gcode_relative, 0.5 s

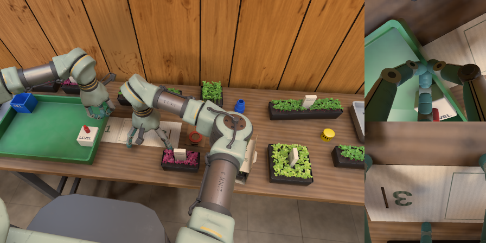R 507 -13 13, 0 0 -100, 46 89 -1, 142, tips 0 -82 147, 71 41 146, -69 42 147. L 560 175 43, -1 0 -100, 3 -100 0, 0, tips 0 10 145, 3 -3 146, -7 -4 143. Base. Camera 68 -235 759, 56 14 -82, 16 -99 -5

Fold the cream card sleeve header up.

T1 G91 G1 X-1.3 Y-0.2 Z0.5 A0.2 B0.0 C-0.2 S142.1
T1 M100 (middle) -2.0 -1.5 -0.8
T2 G91 G1 X-0.8 Y0.1 Z3.5 A0.0 B0.0 C0.0 S34.9
